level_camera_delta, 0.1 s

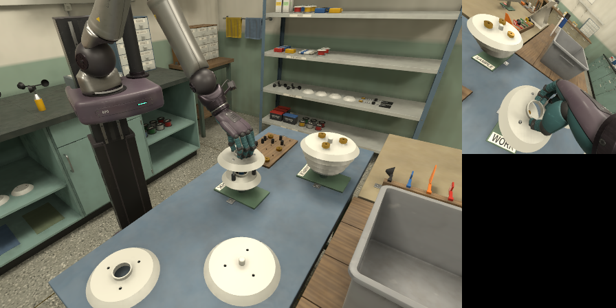R 21 408 701, 4 100 4, 81 0 -59, 39, tips 14 18 125, 21 72 126, 5 72 125, -12 66 122, -28 68 109. Base. Camera 577, -1 51 86, 100 3 0

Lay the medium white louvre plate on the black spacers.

R499509500500500500485t501521496i499486497m500495498r500500500l500501500 B500500500
